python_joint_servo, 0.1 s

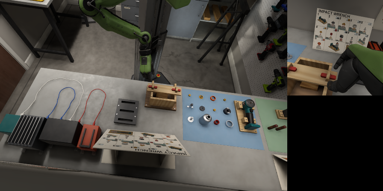R joints -47 75 139 -62 126, 336 -321 211, 26 29 -92, 68 -73 -4, 22, tips 15 21 124, 15 73 126, 6 43 74, -10 40 66. Torso joints 927. Base. Camera 716 -687 940, -36 31 -88, 54 84 7
arm.servo_j([-0.827, 1.307, 2.427, -1.076, 2.193])
arm.gripper.move(0.022)
arm.move_thumb(0.015, 0.021, 0.124)
arm.move_index(0.015, 0.073, 0.126)
arm.move_middle(0.006, 0.043, 0.074)
arm.move_ring(-0.010, 0.040, 0.066)
torso.move(0.927)
base.move(0.000, 0.000, 0.000)

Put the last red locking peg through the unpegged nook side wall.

arm.servo_j([-0.883, 1.349, 2.480, -1.104, 2.256])
arm.move_index(0.016, 0.072, 0.125)
arm.move_middle(0.006, 0.043, 0.075)
arm.move_ring(-0.010, 0.040, 0.065)
